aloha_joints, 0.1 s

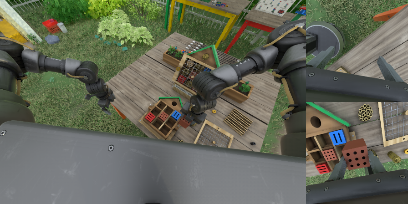R joints 94 17 -121 136 -66 -18 58, 332 -164 213, 0 0 -100, -55 -84 0, 54. L joints 88 48 -123 121 -60 -17 72, 391 325 160, 0 0 -100, 100 7 0, 110. Torso joints 840. Base. Camera 115 7 777, 48 6 -88, 12 -99 0
[1.543, 0.841, -2.139, 2.108, -1.053, -0.304, 1.257, 1.00, 1.649, 0.295, -2.116, 2.378, -1.143, -0.313, 1.004, 0.49, 0.840, 0.000, 0.000, 0.000]

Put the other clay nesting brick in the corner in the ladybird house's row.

[1.541, 0.841, -2.139, 2.109, -1.053, -0.306, 1.258, 1.00, 1.621, 0.120, -2.085, 2.354, -1.163, -0.312, 1.167, 0.40, 0.840, 0.000, 0.000, 0.000]
